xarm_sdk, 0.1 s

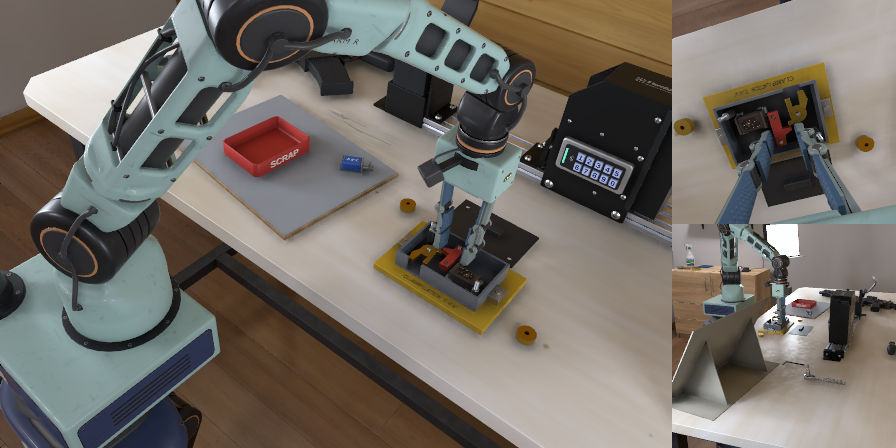R 430 -259 51, 0 1 -100, 0 100 1, 35. Base. Camera -205 -543 697, 57 46 -68, 65 -76 4
arm.set_servo_cartesian([430.2, -259.2, 50.6, 179.3, 0.2, 179.9])
arm.set_gripper_position(217)
base.move(0.0, 0.0, 0.0)

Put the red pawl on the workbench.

arm.set_servo_cartesian([429.3, -259.6, 50.6, 179.5, -0.3, 180.4])
arm.set_gripper_position(1)
